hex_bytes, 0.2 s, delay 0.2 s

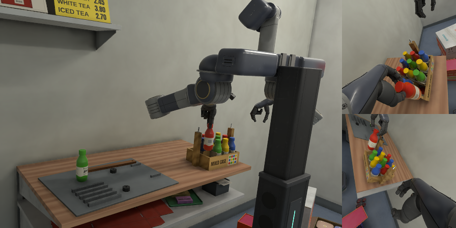R 559 318 1701, 0 100 0, -98 0 18, 38, tips 15 21 124, 24 73 125, 7 73 125, -9 40 66, -21 39 60. L 231 324 1476, 0 100 -1, -10 -1 -99, 23, tips 15 -28 124, 24 -65 126, 6 -66 125, -11 -42 56, -22 -42 51. Base. Camera 564, 1 19 98, 100 -8 0

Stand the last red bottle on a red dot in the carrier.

8068057FC8008008009AF80080080080080080080080080080080080080080080080A7F7821800800800EAD800800800800800800800800800800800800800800800800800800
